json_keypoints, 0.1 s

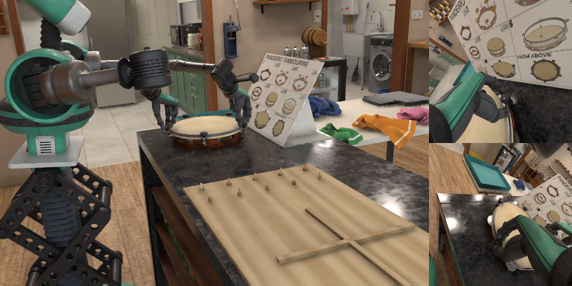R 359 82 67, 4 2 -100, 72 69 4, 16, tips 15 31 124, 24 61 125, 6 64 125, -10 43 56, -22 42 51. L 625 18 70, 3 2 -100, -61 -79 -4, 35, tips 15 -21 124, 24 -72 125, 6 -72 125, -10 -40 66, -22 -39 59. Base. Camera 258 -1365 444, 18 94 -30, 98 -20 -6
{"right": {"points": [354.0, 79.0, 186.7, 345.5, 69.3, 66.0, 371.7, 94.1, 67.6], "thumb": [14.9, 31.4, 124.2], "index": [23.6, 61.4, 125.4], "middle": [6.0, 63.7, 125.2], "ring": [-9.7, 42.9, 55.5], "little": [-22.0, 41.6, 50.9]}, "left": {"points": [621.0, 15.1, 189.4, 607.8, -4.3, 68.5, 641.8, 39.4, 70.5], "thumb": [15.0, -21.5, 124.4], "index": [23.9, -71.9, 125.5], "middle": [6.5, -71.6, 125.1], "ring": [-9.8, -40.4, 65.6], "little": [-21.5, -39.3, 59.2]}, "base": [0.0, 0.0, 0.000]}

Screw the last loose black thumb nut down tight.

{"right": {"points": [354.0, 79.3, 187.0, 350.9, 74.7, 66.7, 366.3, 89.3, 67.6], "thumb": [16.1, 45.4, 120.1], "index": [22.9, 54.7, 123.4], "middle": [5.7, 57.3, 122.3], "ring": [-9.9, 42.2, 56.0], "little": [-21.7, 41.6, 51.0]}, "left": {"points": [622.5, 14.7, 185.3, 614.7, 2.3, 64.8, 637.7, 31.9, 66.1], "thumb": [15.0, -32.2, 124.4], "index": [23.9, -61.2, 125.5], "middle": [6.5, -61.5, 125.1], "ring": [-9.8, -40.4, 65.3], "little": [-21.3, -39.3, 58.9]}, "base": [0.1, 0.0, 0.000]}
